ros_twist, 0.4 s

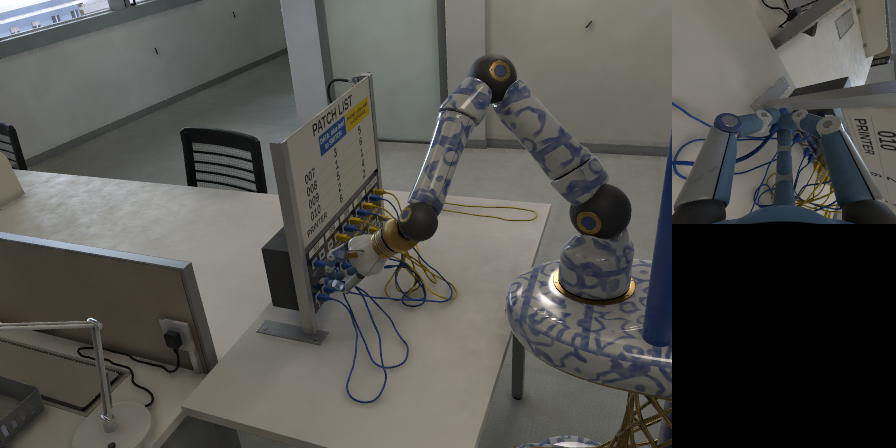R 566 199 216, 79 1 -62, 31 -87 38, 5, tips 0 -14 145, 3 1 140, -13 8 145. Base. Camera 29 1175 938, 41 -78 -47, -91 -41 -12

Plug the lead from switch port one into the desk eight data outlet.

twist: {linear: {x: 0.000, y: 0.000, z: 0.000}, angular: {x: 0.00, y: 0.00, z: 0.00}}
gripper: {position: 0.000}
thumb: {thumb_x: 0.000, thumb_y: 0.000, thumb_z: 0.000}
index: {index_x: 0.003, index_y: -0.001, index_z: 0.002}
middle: {middle_x: 0.000, middle_y: 0.000, middle_z: 0.000}
cmd_vel: {linear: {x: -0.046, y: -0.228}, angular: {z: -0.004}}
